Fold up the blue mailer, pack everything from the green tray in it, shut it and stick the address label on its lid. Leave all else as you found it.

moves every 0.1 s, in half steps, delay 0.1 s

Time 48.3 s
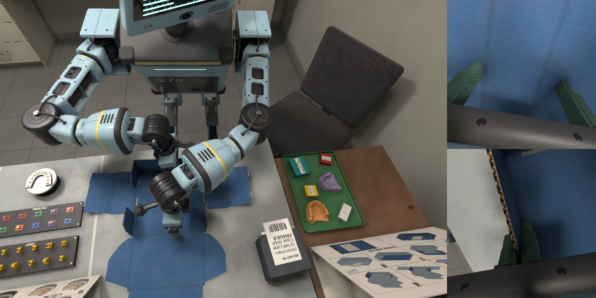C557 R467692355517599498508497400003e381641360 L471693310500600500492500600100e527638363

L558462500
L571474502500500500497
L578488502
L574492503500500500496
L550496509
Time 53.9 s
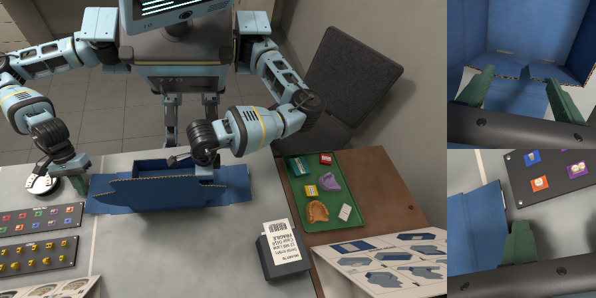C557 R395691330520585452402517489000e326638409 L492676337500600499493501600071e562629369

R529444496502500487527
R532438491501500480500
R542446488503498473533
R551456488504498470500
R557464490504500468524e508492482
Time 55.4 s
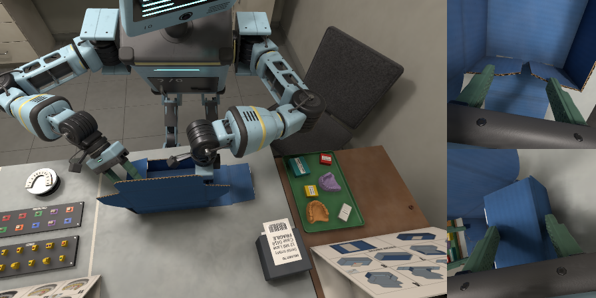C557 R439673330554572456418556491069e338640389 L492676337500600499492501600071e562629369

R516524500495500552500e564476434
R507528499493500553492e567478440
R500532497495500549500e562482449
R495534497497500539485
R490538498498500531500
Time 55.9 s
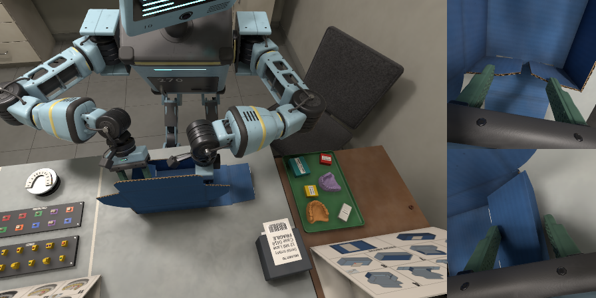C557 R441680330517586451402513489053e355634372 L492676337500600499492501600070e562629369

R482542497500500524481
R480536496500500513500
R482522494500500503488
R482518497502500496500
R482514497502500490490
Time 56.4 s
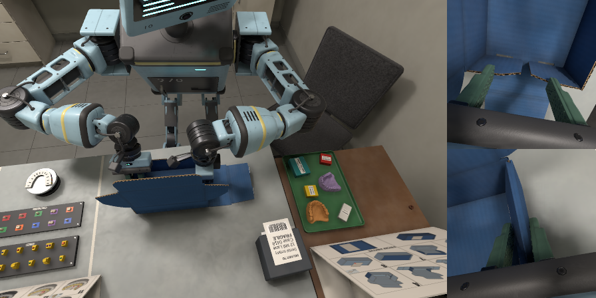C557 R438687330507586450401501488021e359635370 L492676337500600499492501600071e562629369

R483512496502502490493
R486508496503502492497
R486508496
hold
hold
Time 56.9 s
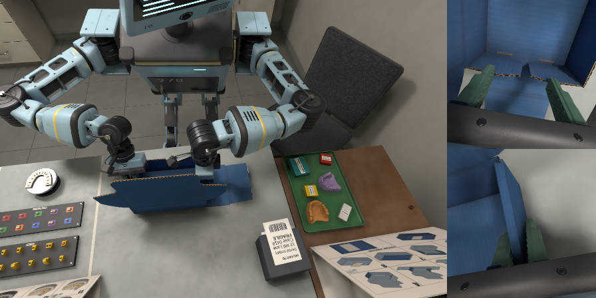C557 R436688330513586451401508488014e353637373 L492676337499600499492501600071e562629369

hold
hold
R493510495499502508496
R493514492499502517500
R495518494
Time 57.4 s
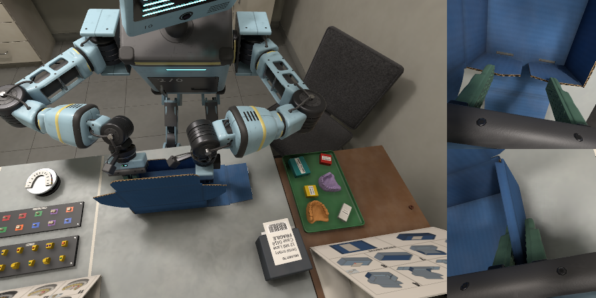C557 R436688329509586450401503488011e355637372 L492676337499600499492501600071e562629369

R495520494501502504497
R496526495e502504499
R496534495
R497536497
R497538497504502499497 L500518500
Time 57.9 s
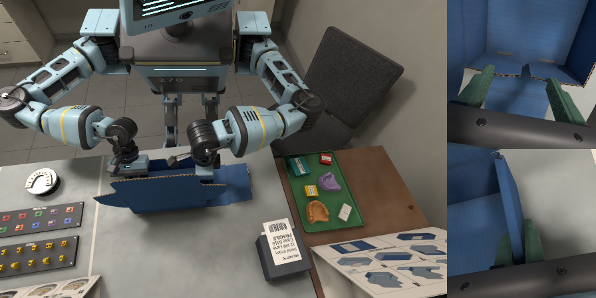C557 R436690329505586449401499488009e357637371 L492676337500600499492501600071e561629369

R497538497504500499505
R497540497
R496540495
R496540495502502499514
R496538495500502500506
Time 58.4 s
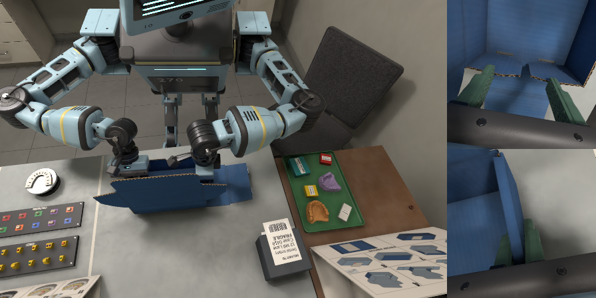C557 R436691329505587451401500488016e357637371 L492676337499600499492501600070e562629369

R498534494499502498495
hold
R496536493
R496536493494500500497
R496538493
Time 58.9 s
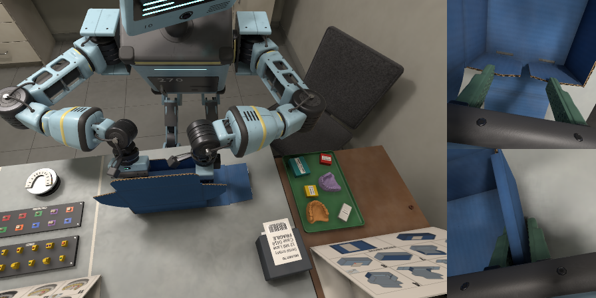C557 R436692330506588453401500489018e357637371 L492676337499600499492501600070e562629369

hold
hold
R495538491
hold
hold
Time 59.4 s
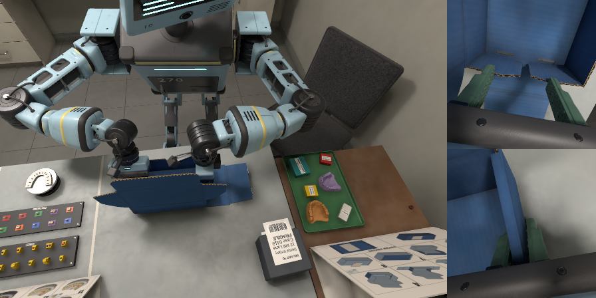C557 R436692330506588453401500488015e357637371 L492676337499600499492501600070e562629369

hold
R495526491 L500504506502498499503
R496516493 L503488513503492500476
R498510491 L527478522499474508500
R498508491493502498503 L555472530495454515463
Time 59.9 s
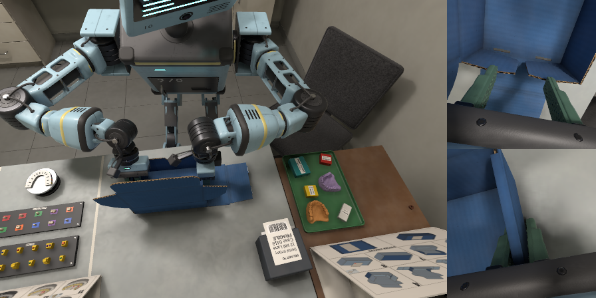C557 R436691330505588453401500488015e357637371 L493674339499600500487500599056e562629369

L577482531493438522500
R498510494494500500491 L583496523491430526482e610510579
L580512510491426526500e599514584
R499512496499500498497 L575522499490426525492
L572526491490426525500
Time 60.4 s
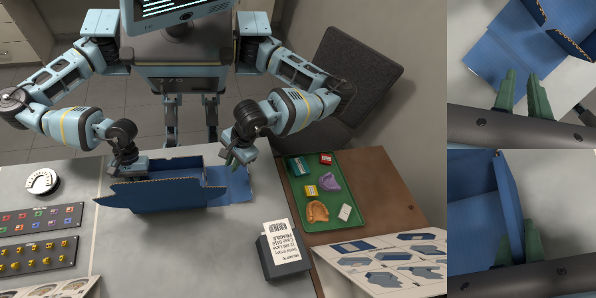C557 R436691329505587451401499489010e357637371 L514672345481597485432499573010e589631387

R499512496499500498495 L570530490490424525493
L566536488487424522500
L558546482486426520500
L540568473482428516500
L524580469481434511500e501532507
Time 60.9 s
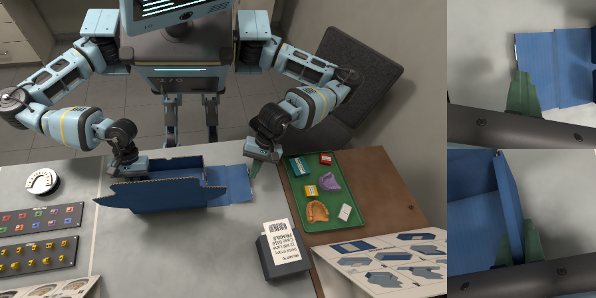C557 R436691329505587451401500489009e357637371 L532682341482589459402486512000e604638407

L509554479487460506500e497520497
L501520492e496510495
hold
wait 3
L500502497
L500502494
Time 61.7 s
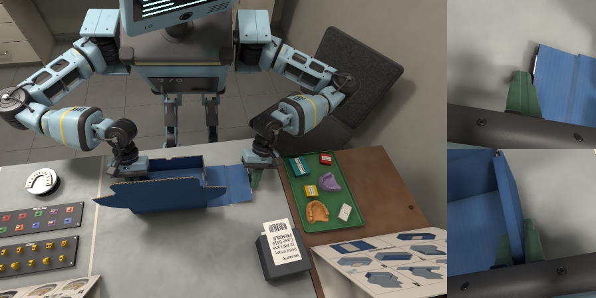C557 R436691329505587451401500488009e357637371 L533692338490585448402482490000e603643408

hold
hold
hold
L487502498500496500500
L476496497501494502514
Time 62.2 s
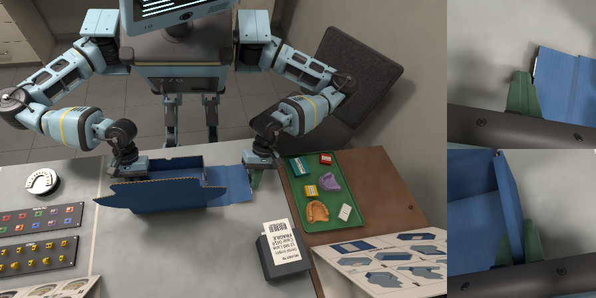C557 R436691329505587451401500488009e357637371 L533692338490585448402483489000e603643408

L473470497500496506509
L469444498499500514528
L456440498499504520500
L454450495498504525537
L449460493498504531500
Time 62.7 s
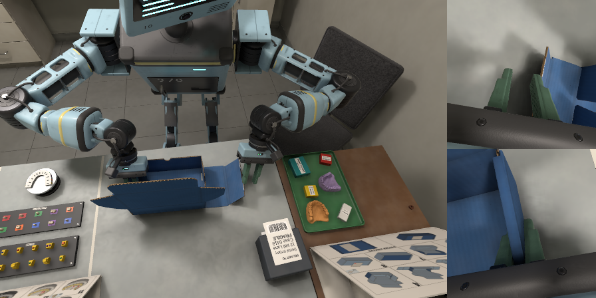C557 R434691329505587451401499488009e356637371 L526680337484583447405473486033e602641405

L445464492496502532526e499496496
R506512500 L434474491496500532500
L424482489496500532506
L420490487496502530500
L417496487495502525493
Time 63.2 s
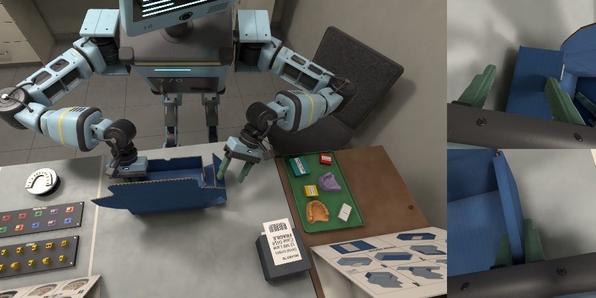C557 R435691329505587451401499489009e356637371 L509673334460573444417446488068e599642401

L421502488496500520500e463522458
L431504491498500513500
L445504492502500496500
L459506493503500479508
L471514494504500465500
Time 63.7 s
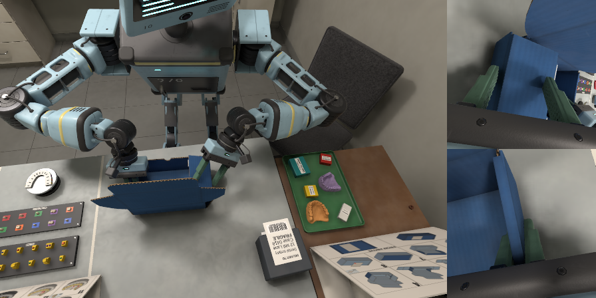C557 R435691329505587451401499489009e356637371 L491673332455569443421439489061e589647389

L478524495508500454500
L486526496508500448500e424460439
L495526497507500447491
L502530499506500452500
L507534499507500459482
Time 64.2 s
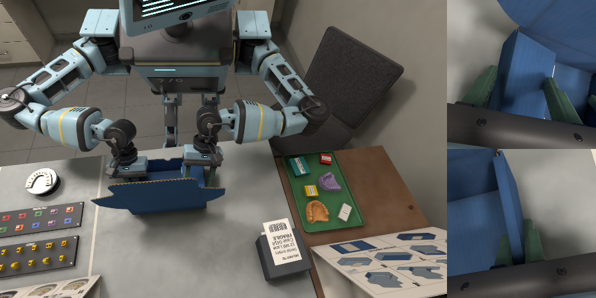C557 R435691329505587451401499489009e356637371 L486679331489585448403479487060e570639373

L511536501505500469500
L513536500503500479485
L516530500
L514524501502500499488
L517518501501500504500
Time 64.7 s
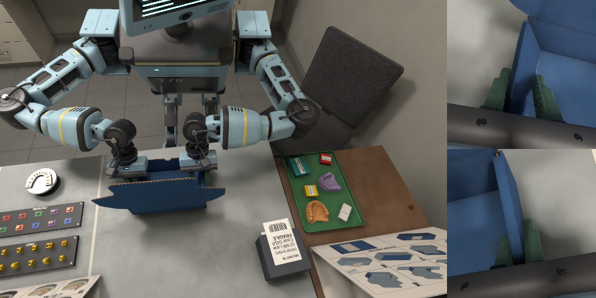C557 R435691329505587451401499488009e357637371 L489686332506587450401500487027e561639369

L514514501499500511490
L516510500499500511493e533508517
L513508500499500508497e527502513
R500512500497502500500 L510506499500498506500
hold
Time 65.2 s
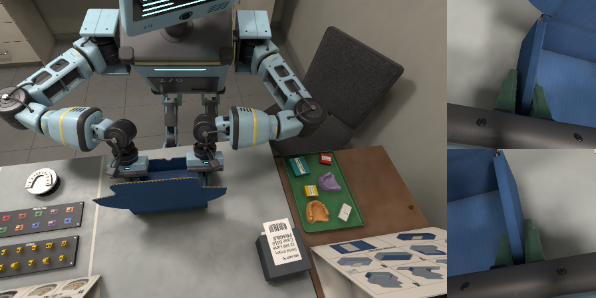C557 R436691329506587451401500488009e357637371 L491688332499586449401491488014e568641372

L507506499502498499493
L506506498502498499493
hold
hold
L504504499501500507503
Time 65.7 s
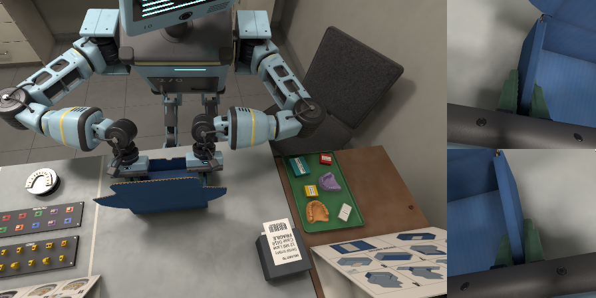C557 R436691329506587451401500488009e357637371 L492688332502586450401495487010e567640372

hold
hold
L505510496502500499497
L505514493502500490496
L505514493502500493497
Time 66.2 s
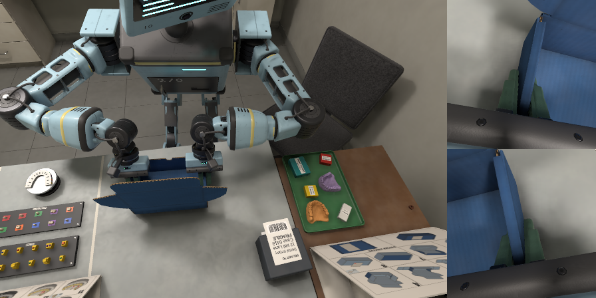C557 R436691329506587451401500488009e357637371 L492689332505586450401498487009e566640371

L503518495
R497512497 L503522497501498502497
L503530497
L503538497
L503542497
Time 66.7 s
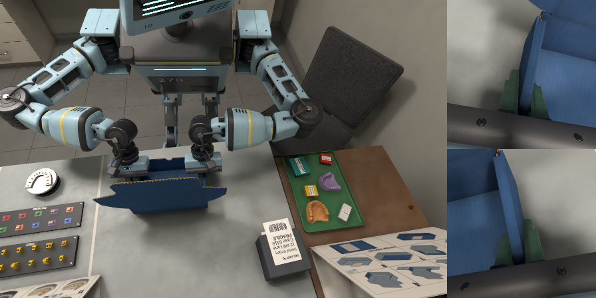C557 R436691329505587451401500488009e357637371 L492689332506586450401500487009e565640371

L503542497
L503542497
L503542497
L503544497503498500506
hold
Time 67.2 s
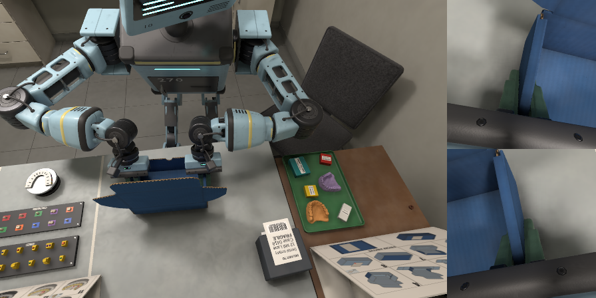C557 R436691329505587451401500488009e357637371 L492690332506586450401500487009e565641371

hold
hold
hold
L505534493
L505536493
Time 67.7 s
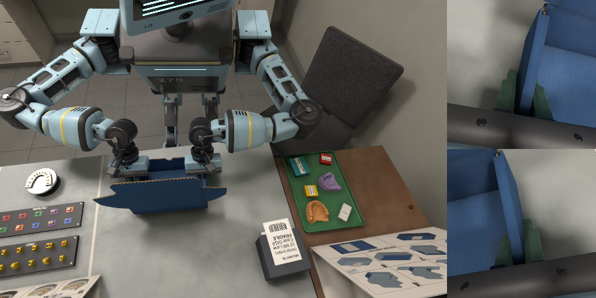C557 R436691329505587451401500488009e357637371 L492691333505588453401499487015e565641371

L506538492
hold
L505540490
hold
hold
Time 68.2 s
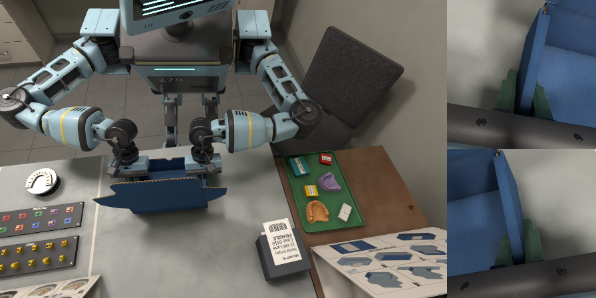C557 R436691329505587451401500488009e357637371 L492692333505588454401499487015e565642371

hold
R501504492497500500514 L506520492492498497507e500502500
R504490489499498498516 L506496495492498497510e499490498
R503462500504496499500 L502464506496500498500e502476499
R497434521508498501500e491456505 L500428524504500502500
R490412540514500501500e491446508 L499406545513504502500
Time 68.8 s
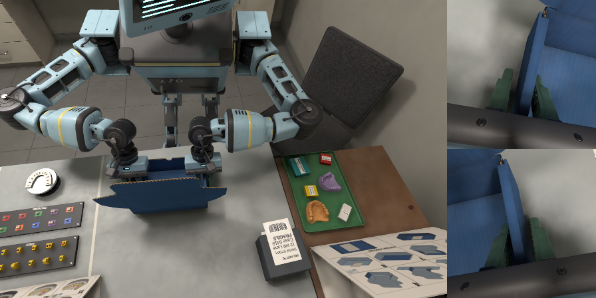C557 R436688328506588453401500487025e357635371 L492689333507589454401500487025e565639370

R480406544517500501500e483448514 L508408552520510501500
R456428522513500502500e465466527 L536440535527528498500
R432454498506498500505e452482542 L565470518531548497505
R423472484504494499500e442494550 L584488509530556498500
R426478482504490499500 L595494506524556498512
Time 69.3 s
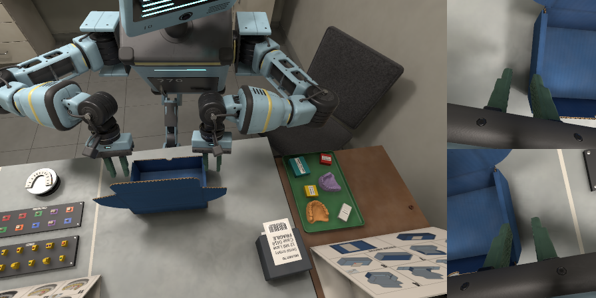C557 R426668335505592462401500486030e349625377 L500670343500596472400502508030e574629375

R437484485504482499500 L603496503519552497500
R451490489504472499500 L610498503511546498515
R461496491507464499500 L615500501504540499500
R465500493509460498505 L619502500502538499516
R466500495509460498500 L622502501502538499500
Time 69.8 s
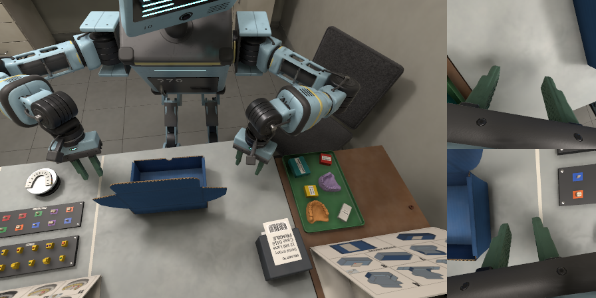C557 R411664332514594469406503466030e338626388 L528669344492599488414499552057e594632393

R466498495507458499506 L622500501502538499517
R469498495507458499500 L622500501500536500500e537498568
R469500495509458498500e495500507 L622502501500536500513e531494563
R470500496509462498500 L622504501499536498500
R473498497507468499503 L620510502499536498503
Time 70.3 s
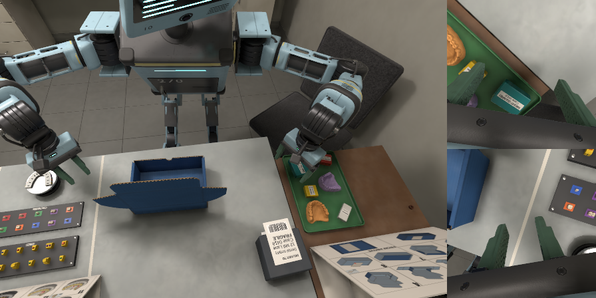C557 R402663330525596485427509433037e335628393 L562669344488599492437499578099e606633413

R480502499506478500500 L619524503502534499500
R490500498503488500500 L618532502502532499500
R497500500500494500500 L616540503499530498500
R500500500 L606540504499528498500
L566526504499518498500
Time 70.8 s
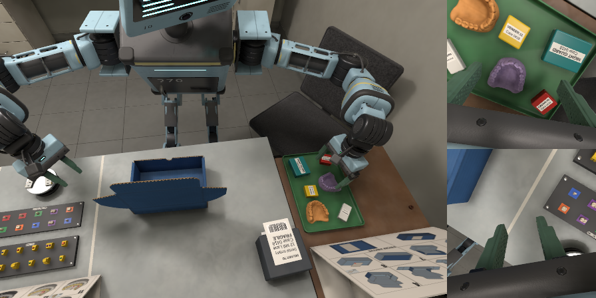C557 R398663330528596494440513421040e335628392 L594675344486599495464499593102e610634422

L521510500
hold
hold
hold
hold
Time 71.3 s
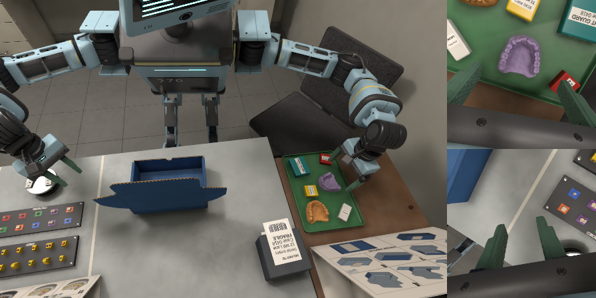C557 R398663330528596494441512421040e335628392 L603679345487599496472500596102e610635423

hold
R501500502
hold
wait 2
L490512498500500500487
L483526496500500500479
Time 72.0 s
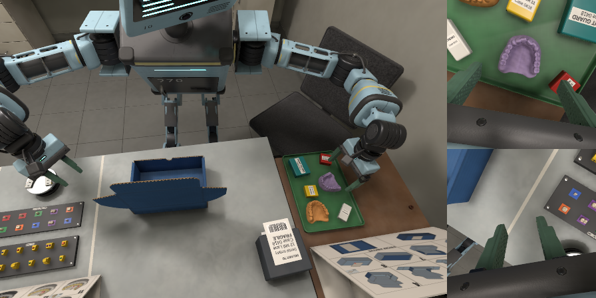C557 R398663330528596494441512421040e335628392 L603679345487599496472500596102e610635423

L485540495
L488546495e499506496
L493548498e500504500
L497544500501500502486e500504503
L500526500
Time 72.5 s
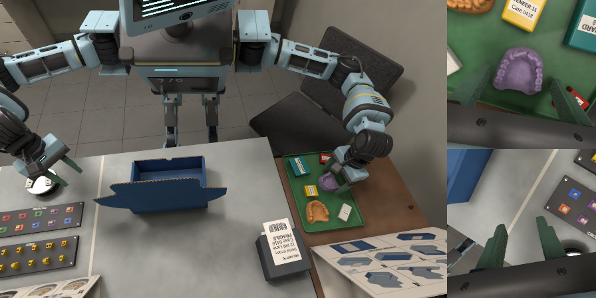C557 R398663330528596494441512421040e335628392 L600689344487599496472500596081e610637423

hold
hold
L500510503503500500471
hold
L501502502
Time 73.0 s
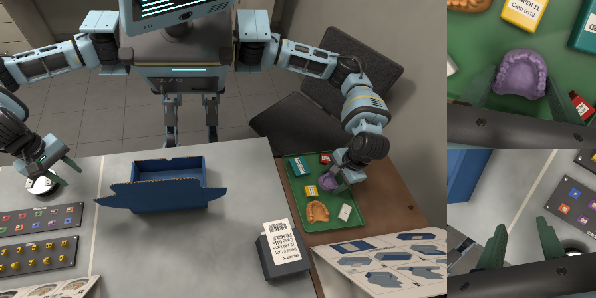C557 R398663330528596494441512421040e335628392 L600691344487599495471501596067e610637423

L501468502
L496430501
L463418500500490500500
L432430501500480500500
L421438500500476500500
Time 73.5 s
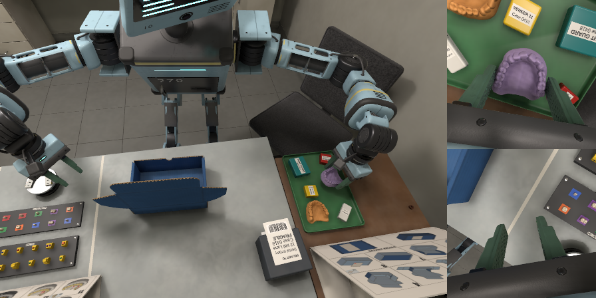C557 R398663330528596494441512421040e335628392 L596680344487599496469500595066e610635422

L426444500500478500500
L453466501500486500500
L484488500
hold
hold
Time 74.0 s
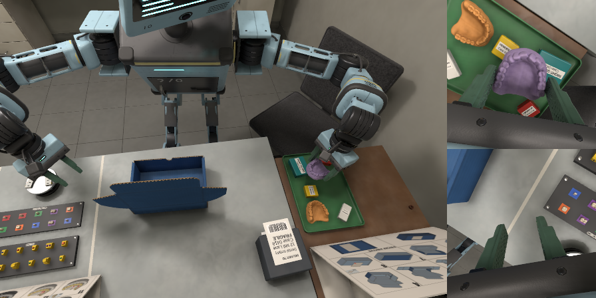C557 R398663330528596494441512421040e335628392 L582668344488599494454500589066e609633419

L445500500500484500500
L391500499500468500500e488498468
L370500499500464500500e482494455
L370500499500462500500e476494444
L371500500500462500500
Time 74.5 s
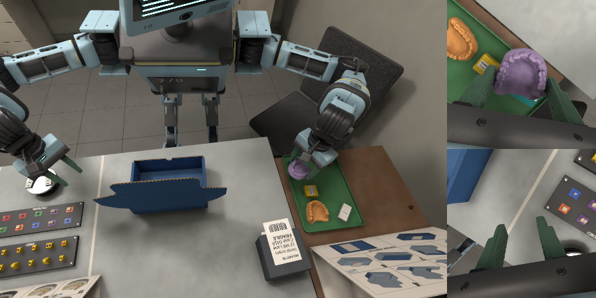C557 R398663330528596494441512421040e335628392 L563668344489599491439500579066e606632413

L371500500498462501500
L371500500500462503500
L372500499501462502500e439492417
L374498495500462500500e427486415
L374498492500462500500e414486416
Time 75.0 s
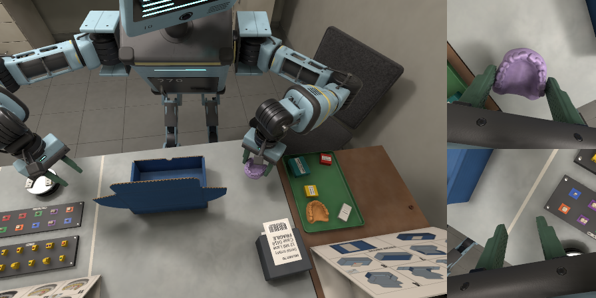C557 R398663330528596494441512421040e335628392 L528669344493599489415500552066e594632392

L375500484498464501500e405488421
L377500477498466501500
L376498470498466501500
L376498464498466501500
L376498464498466501500e377486455
